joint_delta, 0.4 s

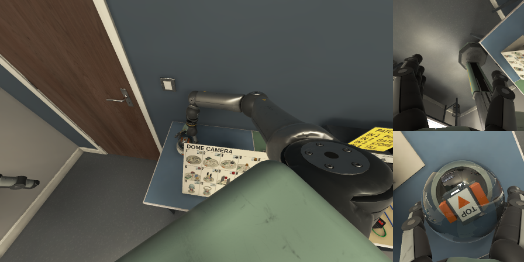R joints 64 39 -83 71 -72 -2 97, 552 -241 46, -8 22 -97, 93 36 0, 126, tips 0 -75 145, 23 91 138, 0 75 146, -23 92 138. L joints 162 53 -133 128 -84 41 -118, 381 300 467, 0 0 -100, 0 -100 0, 126, tips 0 76 145, 23 -74 147, 0 -74 147, -23 -74 147. Torso joints 859. Base. Camera 119 -40 757, 53 -32 -78, -52 -86 0

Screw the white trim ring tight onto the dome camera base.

R628361262361495651080500t500501500i500510492m500499500r500510492 L502501501501499501500500 B500500500
